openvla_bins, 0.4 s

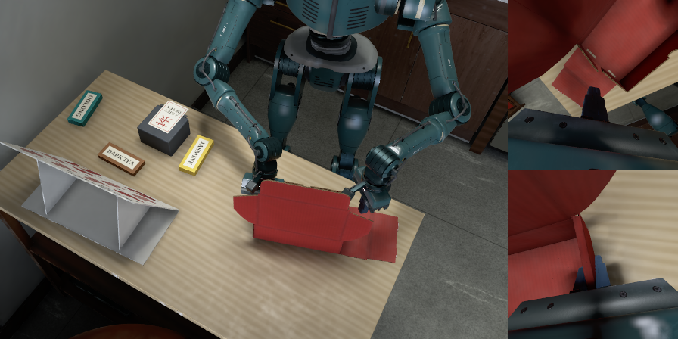R 12 132 1483, -12 89 45, -97 -19 12, 9. L 289 102 1376, -4 58 81, -31 -78 54, 0. Base. Camera 1314, 1 -57 -82

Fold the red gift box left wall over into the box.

128 128 128 128 128 128 1 164 141 127 115 53 44 1 128 128 128
